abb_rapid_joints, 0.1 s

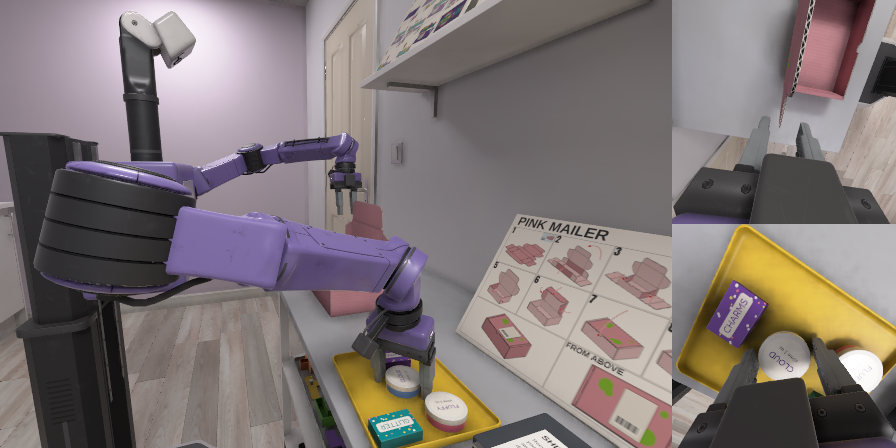R joints 126 81 39 108 -66 -73 4, 471 -394 20, 16 14 -98, 64 -77 0, 70. L joints 116 33 72 74 -28 -108 -17, 583 166 231, 0 -14 -99, -100 0 0, 35. Torso joints 645. Base. Camera 212 -817 362, 32 93 -16, 95 -32 0
T_ROB_R: MoveAbsJ [126.1,81.2,38.6,108.4,-66.0,-72.8,4.2], vmax, fine, tool0;
T_ROB_R: g_MoveTo 70.5;
T_ROB_L: MoveAbsJ [116.3,33.1,72.4,74.3,-27.7,-107.8,-16.7], vmax, fine, tool0;
T_ROB_L: g_MoveTo 35.4;
Set_torso [644.7];
Set_base [0.0,0.0,0.0];

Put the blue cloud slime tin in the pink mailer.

T_ROB_R: MoveAbsJ [126.1,81.2,38.6,108.3,-66.0,-72.8,4.1], vmax, fine, tool0;
T_ROB_R: g_MoveTo 52.5;
Set_base [-0.1,0.0,0.0];
